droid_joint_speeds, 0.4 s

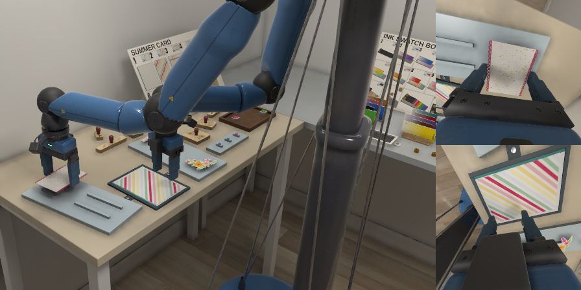R joints -49 6 92 0 -98 -23, 339 84 59, 0 0 -100, 95 -31 0, 56. L joints 2 25 66 0 -90 -99, 583 236 56, 0 -1 -100, 99 -11 0, 87. Torso joints 766. Base. Camera -244 1160 810, 32 -82 -48, -92 -39 5

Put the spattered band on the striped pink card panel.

[0.21, -0.52, 0.59, -0.01, -0.07, 0.28, 0.40, -0.24, -0.52, 0.78, 0.00, -0.24, 0.15, 0.10, 0.000, 0.000, 0.000, 0.000]
